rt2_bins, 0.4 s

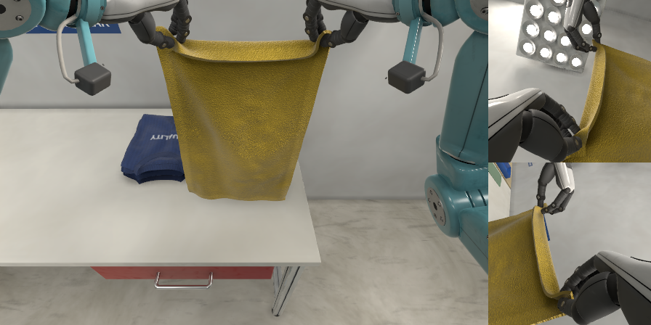R 514 -123 1323, 67 0 -74, 53 70 48, 1, tips 16 41 122, 21 57 124, 5 57 124. L 513 109 1322, 67 0 -74, -52 71 -47, 2, tips 15 -40 123, 22 -56 125, 4 -57 125. Base. Head 0 46. Camera 124 -2 1446, 70 0 -72, 0 -100 0

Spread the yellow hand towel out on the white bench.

0 128 128 128 128 128 128 255 128 128 128 128 128 128 128 128 128 128 128 128 128 128 128 255 128 128 128 128 128 128 128 128 128 128 163 128 128 128
